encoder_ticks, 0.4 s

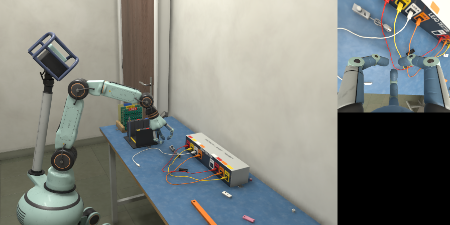R joints 35 -3 98 4 49 75, 446 -282 931, 30 -29 -91, -36 -92 17, 23, tips 0 -20 132, 17 10 132, -17 10 132. Torso joints 22. Base. Camera -594 -1482 1669, 62 71 -34, 75 -66 2
2445,2017,3164,2097,2607,2900,23,0,-20,132,17,10,132,-17,10,132,22,0,0,2048

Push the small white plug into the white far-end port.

2326,1896,3304,1858,2679,3414,23,0,-20,132,17,10,132,-17,10,132,22,0,0,2048
